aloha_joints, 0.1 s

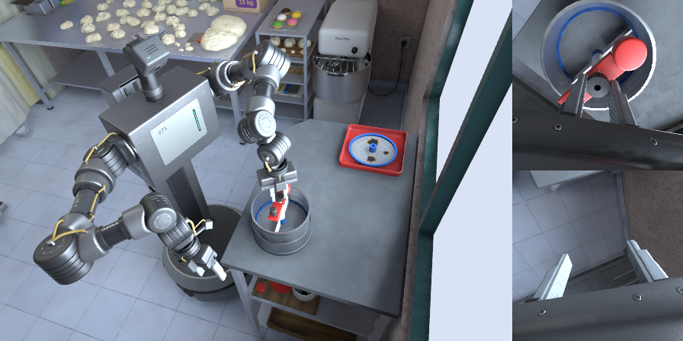R joints 103 47 -92 120 -83 -5 -125, 525 -279 124, 32 7 -94, 90 30 33, 75. L joints 125 -2 -119 80 -66 39 137, 549 25 198, 0 0 -100, 57 82 0, 28. Torso joints 671. Camera 1002 -468 1066, -50 45 -74, 76 64 -11
[2.179, -0.042, -2.074, 1.399, -1.150, 0.688, 2.392, 0.26, 1.801, 0.818, -1.599, 2.095, -1.448, -0.084, -2.179, 0.68, 0.671]

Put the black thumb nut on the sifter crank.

[2.230, -0.068, -2.173, 1.427, -1.022, 0.738, 1.898, 0.15, 1.803, 0.817, -1.599, 2.093, -1.449, -0.083, -2.180, 0.68, 0.670]
